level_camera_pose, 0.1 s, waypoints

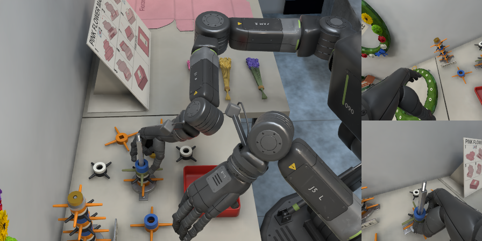R -106 886 708, -35 86 -36, -73 0 69, 29, tips 15 16 124, 15 77 125, 6 43 74, -10 40 66, -22 39 59. L 42 734 462, 0 100 0, 93 0 37, 96, tips 15 12 123, 21 -106 124, 4 -106 125, -13 -107 122, -28 -104 102. Camera 973, -1 72 70, 100 1 0
R473722427465586464427500569029t500500500i500500500m500500500r500500500l500500500 L510684366500600500593500537096t500500500i500500500m500500500r500500500l500500500

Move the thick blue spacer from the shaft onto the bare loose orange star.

R473722427465586464427500569016t500512500i500489500m500500499l501500499
